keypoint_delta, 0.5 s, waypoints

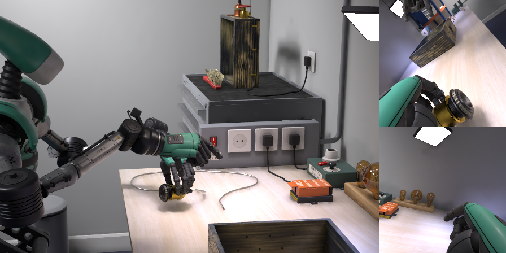R 26 472 1533, 43 78 45, 89 -45 -7, 65, tips 15 -9 124, 15 98 125, 6 43 75, -10 40 66, -21 39 60. L -44 638 1803, 16 96 -22, -45 26 85, 41, tips 16 -19 124, 21 -73 126, 4 -75 125, -12 -68 122, -28 -70 109. Camera 1455, 0 24 97, 100 0 0

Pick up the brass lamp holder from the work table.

R491476536484487518466522507t500510501i500493500m500500500r500500500l500500500 L512444499498484424506478472t501479496i499513497m500505499r500500500l500500500
